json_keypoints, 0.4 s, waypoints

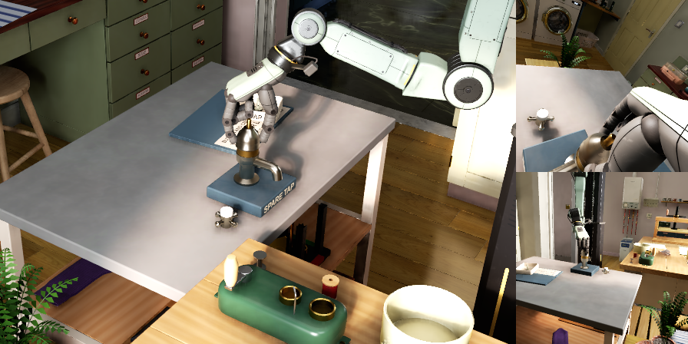R 430 300 138, -8 7 -99, 66 75 0, 28, tips 20 23 149, 20 86 150, 8 54 76, -14 51 68. Base. Camera -598 1517 1029, 54 -66 -52, -76 -65 5
{"arm": {"points": [440.2, 291.7, 257.5, 414.4, 282.1, 138.3, 446.1, 318.0, 138.1], "thumb": [19.6, 23.4, 148.5], "index": [19.9, 86.4, 150.0], "middle": [8.4, 54.4, 75.6], "ring": [-13.5, 51.4, 67.5]}, "base": [0.0, 0.0, 0.000]}

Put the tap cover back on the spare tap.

{"arm": {"points": [439.5, 291.7, 255.1, 419.0, 287.9, 135.8, 440.4, 312.2, 135.8], "thumb": [19.6, 33.4, 146.5], "index": [20.9, 77.4, 148.0], "middle": [8.4, 53.6, 76.1], "ring": [-13.5, 50.5, 68.0]}, "base": [-0.1, 0.0, 0.000]}
